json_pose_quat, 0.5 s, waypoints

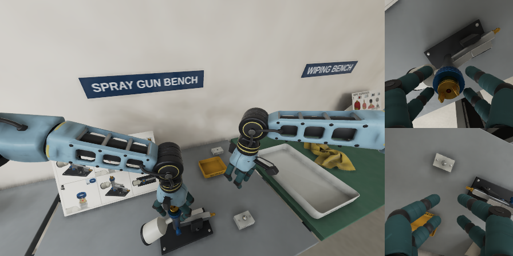R 422 -185 238, 0 0 -100, -60 80 0, 24, tips 19 -20 131, 19 20 131, -19 20 131, -19 -20 131. L 363 36 180, 0 1 -100, -27 -96 0, 45, tips 19 31 131, 19 -31 131, -19 -31 131, -19 31 131. Base. Camera 143 -7 633, 84 -6 -54, -7 -100 0
{"right": {"position": [0.422, -0.185, 0.238], "rotation": [0.001, -0.315, 0.949, -0.002], "gripper": 0.024, "thumb": [0.019, -0.020, 0.131], "index": [0.019, 0.020, 0.131], "middle": [-0.019, 0.020, 0.131], "ring": [-0.019, -0.020, 0.131]}, "left": {"position": [0.363, 0.036, 0.180], "rotation": [0.002, -0.990, 0.139, 0.002], "gripper": 0.045, "thumb": [0.019, 0.031, 0.131], "index": [0.019, -0.031, 0.131], "middle": [-0.019, -0.031, 0.131], "ring": [-0.019, 0.031, 0.131]}, "base": [0.000, 0.000, 0.000]}

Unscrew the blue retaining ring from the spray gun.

{"right": {"thumb": [0.019, -0.020, 0.130], "ring": [-0.019, -0.020, 0.130]}, "left": {"rotation": [-0.002, -0.931, 0.365, 0.002], "gripper": 0.046, "middle": [-0.019, -0.030, 0.131], "ring": [-0.019, 0.032, 0.131]}}
